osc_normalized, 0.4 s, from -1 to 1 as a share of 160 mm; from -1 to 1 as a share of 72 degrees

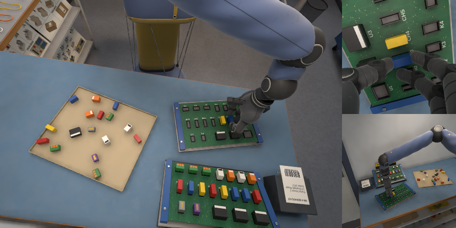R 748 218 52, -7 -1 -100, -94 33 6, 13, tips 0 -19 175, 15 26 178, -15 7 173. Camera 986 -111 657, -42 13 -90, 12 99 9

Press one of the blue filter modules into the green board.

[-0.003, -0.001, -0.019, 0.000, 0.000, 0.000, 1.00, 0.000, 0.021, -0.009, 0.000, 0.024, 0.016, 0.000, 0.000, 0.000]
